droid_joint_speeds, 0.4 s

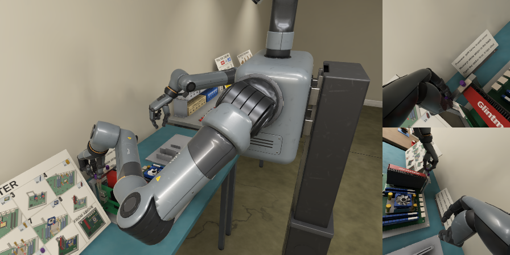R joints 27 71 -39 123 63 -52 12, 533 -186 209, 0 0 -100, 74 67 0, 7, tips 16 30 124, 25 63 125, 6 44 74, -13 40 67. L joints 26 47 -42 109 27 -65 43, 593 161 150, 0 1 -100, -98 20 0, 5, tips 17 -36 124, 24 -57 125, 6 -58 124, -13 -40 67. Torso joints 779. Base. Camera -33 741 702, 37 -83 -43, -91 -41 0

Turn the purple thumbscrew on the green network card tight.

[0.00, 0.00, 0.00, 0.00, 0.01, 0.00, -0.01, 0.92, 0.000, 0.000, 0.000, 0.000, 0.000, 0.000, 0.000, 0.000, 0.000, 0.000, 0.000, 0.000, 0.21, 0.29, -0.04, -0.12, 1.14, 0.45, -1.44, 1.00, 0.007, -0.037, -0.017, -0.003, 0.019, -0.006, 0.000, 0.016, -0.008, 0.000, 0.000, -0.010, 0.000, 0.000, 0.000, 0.000]
